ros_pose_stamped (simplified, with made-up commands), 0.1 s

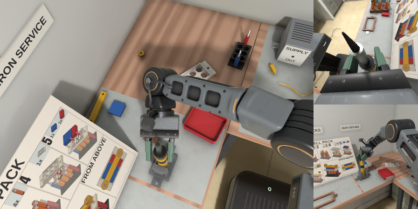R 573 12 179, -25 85 -47, 96 28 -1, 43. Camera 480 141 828, 21 -36 -91, -94 -34 -8
pose: {position: {x: 0.5727, y: 0.0124, z: 0.1786}, orientation: {x: -0.515, y: -0.684, z: -0.308, w: 0.415}}
gripper: {position: 0.0435}

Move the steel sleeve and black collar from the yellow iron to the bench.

pose: {position: {x: 0.5737, y: 0.0128, z: 0.1832}, orientation: {x: -0.536, y: -0.674, z: -0.314, w: 0.401}}
gripper: {position: 0.0485}
